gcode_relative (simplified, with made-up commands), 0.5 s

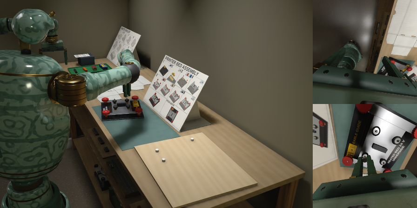R 624 -80 80, 0 1 -100, -97 24 0, 13. L 463 286 239, 0 0 -100, 78 -62 0, 110. Base. Camera -618 -1026 720, 78 47 -41, 52 -85 1

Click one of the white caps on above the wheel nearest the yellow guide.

T1 G91 G1 X0.4 Y1.4 Z-12.9 A0.0 B0.0 C0.0 S0.0
